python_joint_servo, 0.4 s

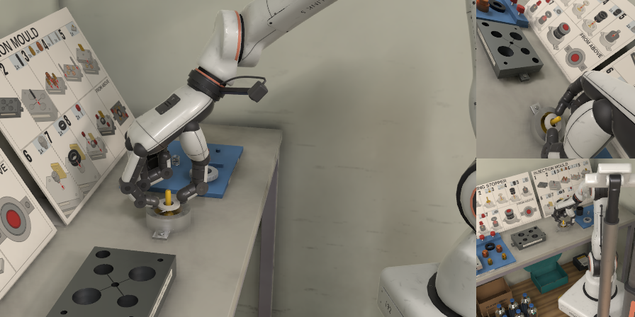R joints 44 8 118 34 52 -102, 499 -250 30, -1 3 -100, 98 22 0, 16, tips 24 40 155, 25 90 157, 9 64 89, -15 61 80, -31 59 73. Torso joints 364. Camera 578 710 542, -18 -89 -41, -98 19 2
arm.servo_j([0.772, 0.132, 2.064, 0.595, 0.900, -1.778])
arm.gripper.move(0.016)
arm.move_thumb(0.024, 0.040, 0.155)
arm.move_index(0.025, 0.090, 0.157)
arm.move_middle(0.009, 0.064, 0.089)
arm.move_ring(-0.015, 0.061, 0.080)
arm.move_little(-0.031, 0.059, 0.073)
torso.move(0.364)

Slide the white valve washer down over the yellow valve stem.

arm.servo_j([0.772, 0.138, 2.071, 0.612, 0.887, -1.792])
arm.gripper.move(0.018)
arm.move_thumb(0.024, 0.038, 0.155)
arm.move_index(0.025, 0.091, 0.157)
arm.move_ring(-0.015, 0.062, 0.079)
